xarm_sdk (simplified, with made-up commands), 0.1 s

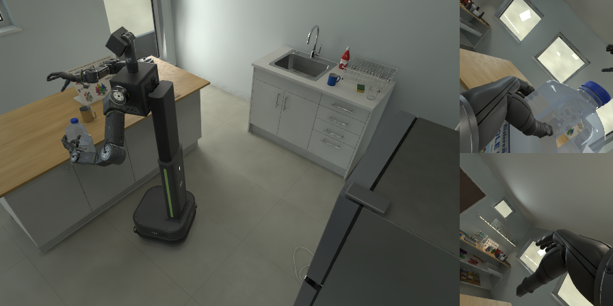R 486 135 1373, 68 50 -53, 43 32 85, 80, tips 13 -7 104, 17 85 105, 3 86 105, -10 87 103, -24 86 87. L 364 277 1131, 25 -97 -1, -97 -25 0, 61, tips 13 -2 105, 17 -76 106, 2 -76 105, -12 -77 102, -24 -76 91. Base. Camera -820 1452 2287, 15 -73 -66, -97 -23 4
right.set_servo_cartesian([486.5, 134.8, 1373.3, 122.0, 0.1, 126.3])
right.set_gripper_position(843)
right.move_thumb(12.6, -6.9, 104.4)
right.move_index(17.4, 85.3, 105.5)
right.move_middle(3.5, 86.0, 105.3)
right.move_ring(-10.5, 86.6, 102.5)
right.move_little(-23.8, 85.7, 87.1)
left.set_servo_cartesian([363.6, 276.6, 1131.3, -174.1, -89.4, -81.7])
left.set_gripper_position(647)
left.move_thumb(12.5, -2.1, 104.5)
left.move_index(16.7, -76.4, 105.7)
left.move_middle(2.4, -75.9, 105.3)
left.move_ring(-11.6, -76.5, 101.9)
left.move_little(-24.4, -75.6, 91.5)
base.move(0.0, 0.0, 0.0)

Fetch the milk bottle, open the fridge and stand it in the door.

right.set_servo_cartesian([486.1, 134.2, 1373.4, 122.0, 0.1, 126.3])
right.set_gripper_position(837)
right.move_thumb(12.7, -6.6, 104.6)
right.move_index(17.4, 85.0, 105.9)
right.move_middle(3.5, 86.3, 105.4)
right.move_ring(-10.5, 86.5, 102.5)
right.move_little(-23.7, 86.3, 87.0)
left.set_servo_cartesian([359.0, 302.5, 1136.0, -255.7, -89.7, 1.8])
left.set_gripper_position(490)
left.move_thumb(21.3, -43.8, 95.5)
left.move_index(17.1, -56.8, 104.8)
left.move_middle(3.4, -64.0, 104.0)
left.move_ring(-11.2, -70.6, 101.9)
left.move_little(-23.7, -71.7, 92.5)
